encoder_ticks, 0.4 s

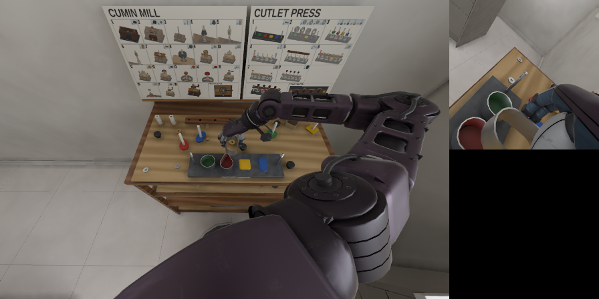R joints 45 83 -60 128 87 -46 -16, 371 -216 157, 0 0 -100, 55 84 1, 41, tips 12 12 105, 20 65 105, 5 65 105, -9 35 47, -18 35 43. Torso joints 762. Base. Head -30 57. Camera 111 -38 609, 47 -27 -84, -50 -87 0
2560,2987,1371,3506,3033,1525,1864,41,12,12,105,20,65,105,5,65,105,-9,35,47,-18,35,43,762,0,0,2048,1709,2700

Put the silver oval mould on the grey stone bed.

2474,3196,1260,3472,3341,1692,1418,26,14,31,101,19,55,104,5,56,103,-9,36,47,-18,35,42,762,0,0,2048,1709,2699
